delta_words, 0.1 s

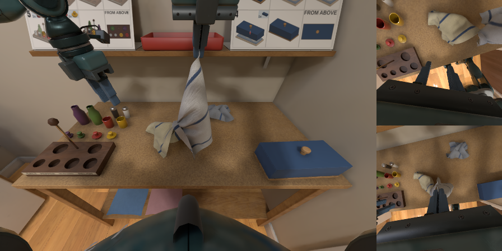R 25 65 344, -2 91 41, 100 0 6, 2. L -227 182 323, 12 99 7, 87 -7 -50, 40. Base. Head 0 41. Camera 511, 0 66 75, 100 0 0

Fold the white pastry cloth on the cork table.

R up 4 near 1 ccw 3 close 2 L right 3 up 1 away 4 tipnear 4 ccw 7 tipleft 1 B500500500
